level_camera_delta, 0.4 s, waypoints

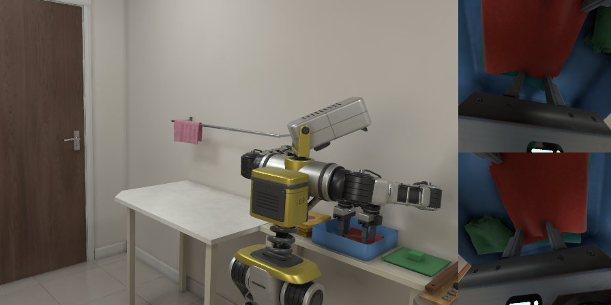R 605 609 1626, -1 100 0, 77 1 64, 46. L 526 615 1722, 0 100 1, -73 0 -69, 40. Base. Camera 649, 1 16 99, 100 -4 0

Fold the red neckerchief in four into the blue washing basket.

R500500500 L497503498499500500505
